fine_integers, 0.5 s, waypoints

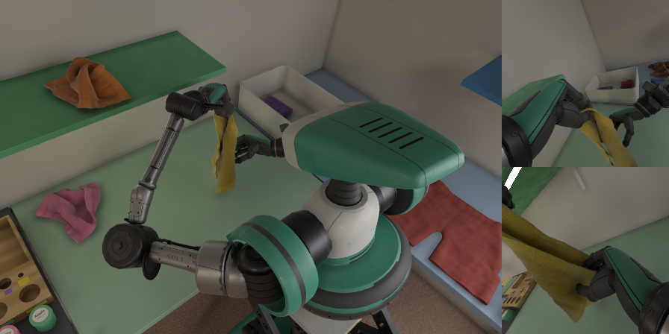R 478 -47 162, 13 93 -34, 99 -14 -1, 27, tips 15 26 124, 21 68 125, 4 68 125, -12 69 122, -28 70 109. L 486 -26 350, 4 -46 -88, -57 72 -40, 0, tips 15 -37 125, 21 -51 126, 4 -49 126, -13 -47 122, -28 -49 109. Base. Camera -160 515 1015, 48 -50 -72, -65 -76 9
47798,-4659,16163,-15805,-13617,-11006,2745,1536,2563,12429,2129,6785,12529,354,6831,12539,-1246,6867,12175,-2801,7035,10936,48581,-2643,35033,8902,-28102,7103,0,1532,-3746,12472,2114,-5070,12569,400,-4938,12572,-1267,-4742,12193,-2772,-4885,10943,0,0,0

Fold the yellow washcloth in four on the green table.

47836,-4714,16253,-15805,-13618,-11006,63,1606,4413,11995,2044,5706,12349,430,6123,12369,-1247,5997,12178,-2761,6202,10937,48575,-2640,35044,8898,-28103,7103,0,1699,-5630,11713,1969,-3936,12164,451,-4375,12271,-1264,-4793,12187,-2773,-4941,10937,-9,5,0
